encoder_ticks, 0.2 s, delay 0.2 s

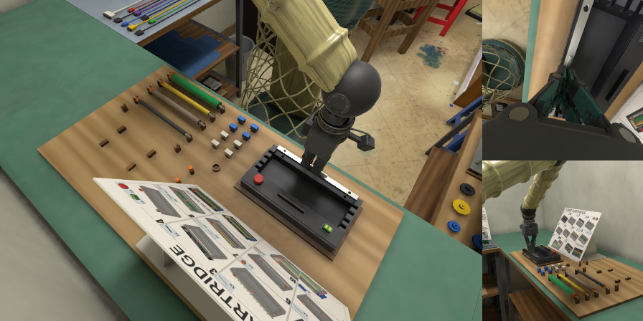R joints 114 -8 57 89 -61 -57 0, 638 288 81, 0 0 -100, 99 -15 0, 2. Torso joints 619. Camera 986 290 585, -45 -26 -85, -51 86 1
3341,1957,2701,3062,1350,1394,2052,2,619

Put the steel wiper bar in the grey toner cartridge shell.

3339,1956,2699,3062,1348,1397,2047,0,619
